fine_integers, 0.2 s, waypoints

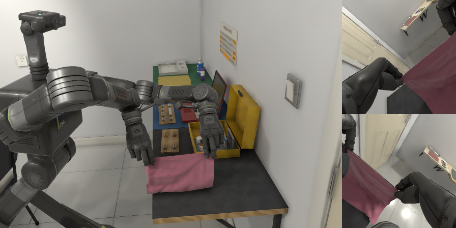R 436 -135 157, 11 5 -99, 39 -92 0, 0, tips 17 44 124, 24 54 126, 5 46 124, -10 43 56, -22 42 51. L 639 -94 165, 11 -23 -97, -11 96 -24, 0, tips 13 -39 125, 23 -47 125, 2 -49 126, -10 -43 56, -22 -42 51. Base. Camera 666 -950 713, -16 90 -41, 99 15 -5
43588,-13491,15712,-30490,-6236,-1838,0,1656,4371,12434,2428,5352,12606,461,4617,12450,-1045,4278,5590,-2179,4196,5121,63868,-9378,16513,-1906,30182,-3677,0,1286,-3921,12520,2293,-4671,12452,171,-4878,12612,-975,-4265,5556,-2185,-4182,5060,0,0,0

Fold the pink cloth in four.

43958,-15804,12039,-30449,-6674,-1577,0,1712,6025,11758,2150,4225,12249,479,3904,12052,-1059,4245,5595,-2107,4112,5182,64319,-11547,12980,-1960,29394,-4890,0,1738,-6021,11785,2061,-3930,12145,465,-3801,12091,-1003,-4233,5618,-2112,-4098,5137,-3,-2,0
